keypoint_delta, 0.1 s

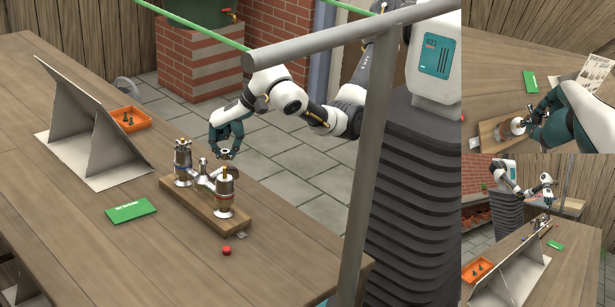R 2 735 1246, 0 100 0, -100 0 10, 9, tips 15 29 124, 16 62 125, 6 45 63, -10 43 56, -22 42 51. Base. Camera 949, 1 51 86, 100 -2 0

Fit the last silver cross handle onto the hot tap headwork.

R500508501490500501508499499t502517495i503483494m500500500r500500500l500500500
